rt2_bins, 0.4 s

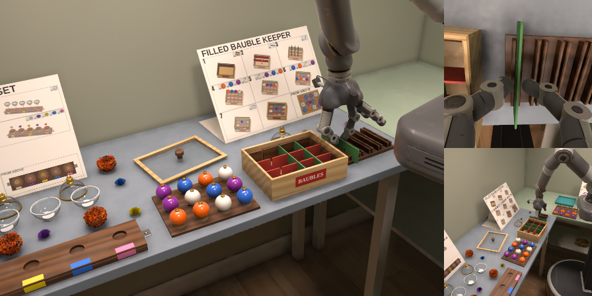R 456 -85 861, -1 -9 -100, -20 -98 9, 10, tips 0 -18 176, 30 124 157, 0 15 178, -30 124 157. Base. Camera -213 811 1455, 70 -51 -49, -62 -78 -7

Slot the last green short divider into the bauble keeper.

0 128 128 127 128 128 128 255 128 133 127 128 128 128 128 124 127 128 128 128 128 128 128
